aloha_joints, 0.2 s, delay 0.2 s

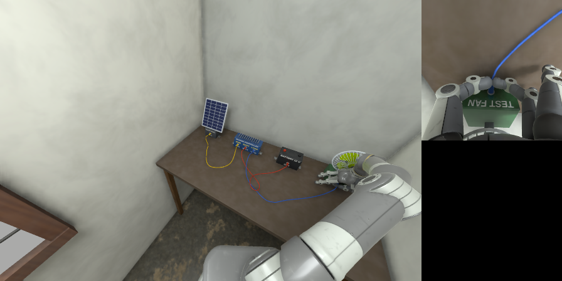R joints 63 66 20 55 -32 60 -123, 534 -620 980, 17 -10 -98, 50 86 0, 0, tips 0 -11 160, 30 110 169, 0 10 162, -30 98 175. Torso joints 892. Base. Camera 24 159 1771, 76 3 -65, 3 -100 0
[1.101, 1.152, 0.341, 0.953, -0.567, 1.039, -2.148, 0.00, 0.000, -0.011, 0.160, 0.030, 0.110, 0.169, 0.000, 0.010, 0.162, -0.030, 0.098, 0.175, 0.892, 0.000, 0.000, 0.000]

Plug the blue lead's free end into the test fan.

[1.104, 1.147, 0.344, 0.960, -0.563, 1.027, -2.145, 0.15, 0.000, -0.025, 0.158, 0.030, 0.125, 0.157, 0.000, 0.021, 0.159, -0.030, 0.124, 0.157, 0.892, 0.000, 0.000, 0.000]
